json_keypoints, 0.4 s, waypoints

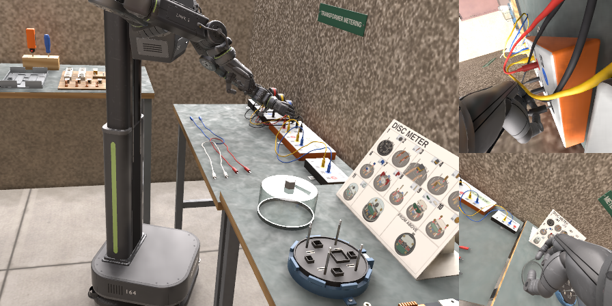R 396 -343 352, 0 0 -100, 98 17 1, 12, tips 14 22 91, 14 57 92, 5 37 62, -8 34 55, -18 33 50. L 588 373 63, 87 24 -43, -32 93 -15, 0, tips 13 -30 90, 15 -48 92, 5 -38 53, -8 -36 47, -18 -35 42. Base. Camera 539 -1632 731, -11 91 -40, 98 16 8
{"right": {"points": [395.0, -343.0, 471.9, 379.8, -345.6, 351.8, 411.3, -340.1, 352.0], "thumb": [14.3, 22.1, 90.7], "index": [14.3, 56.7, 91.8], "middle": [5.4, 36.7, 62.2], "ring": [-8.0, 33.6, 55.4], "little": [-17.9, 32.6, 50.0]}, "left": {"points": [483.3, 344.9, 115.1, 584.7, 382.5, 62.0, 591.2, 363.8, 64.9], "thumb": [12.7, -30.5, 89.7], "index": [15.4, -47.5, 91.7], "middle": [5.5, -37.5, 53.0], "ring": [-8.1, -36.3, 46.8], "little": [-18.4, -35.4, 42.5]}, "base": [0.0, 0.0, 0.000]}

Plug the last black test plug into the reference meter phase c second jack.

{"right": {"points": [395.5, -342.0, 471.9, 380.1, -344.7, 351.8, 412.0, -339.0, 352.0], "thumb": [14.3, 21.4, 90.6], "index": [14.9, 56.7, 91.7], "middle": [5.4, 36.8, 62.3], "ring": [-8.0, 33.5, 55.4], "little": [-17.8, 32.6, 50.1]}, "left": {"points": [484.8, 353.8, 104.5, 584.2, 383.1, 43.2, 590.8, 365.0, 48.6], "thumb": [19.7, -57.5, 67.7], "index": [22.4, -21.5, 67.6], "middle": [5.4, -37.5, 53.6], "ring": [-8.2, -36.4, 46.4], "little": [-18.2, -35.3, 42.1]}, "base": [0.0, -0.1, 0.000]}
